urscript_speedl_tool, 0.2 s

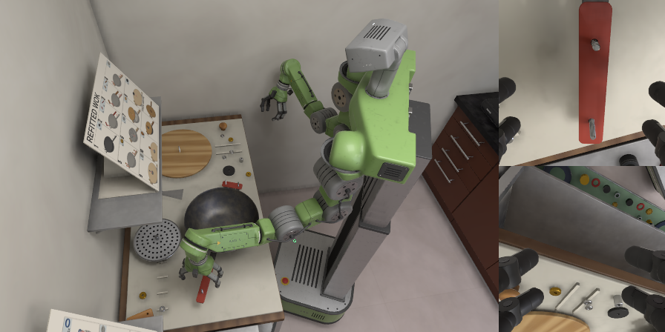R 135 1200 1304, -31 92 -25, 62 0 -79, 66, tips 18 -41 142, 18 41 143, -18 41 142, -18 -41 143. L -140 1211 473, -1 100 -1, 98 1 -21, 106, tips 18 61 147, 18 -61 147, -18 -62 147, -18 62 147. Base. Camera 1327, 2 78 63, 100 -2 0

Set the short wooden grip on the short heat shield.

speedl(in_tool([0.000, 0.000, 0.000, 0.00, 0.00, 0.00]), a=5) # right
rq_move(121) # right
set_thumb([0.000, 0.000, 0.000]) # right
set_index([0.000, 0.000, 0.000]) # right
set_middle([0.000, 0.000, 0.000]) # right
set_ring([0.000, 0.000, 0.000]) # right
speedl(in_tool([-0.039, -0.069, -0.023, 0.06, -0.13, 0.33]), a=5) # left
rq_move(72) # left
set_thumb([0.000, -0.019, 0.002]) # left
set_index([0.000, 0.042, 0.002]) # left
set_middle([0.000, 0.040, 0.002]) # left
set_ring([0.000, -0.042, 0.002]) # left
set_base([0.000, 0.000, 0.00])
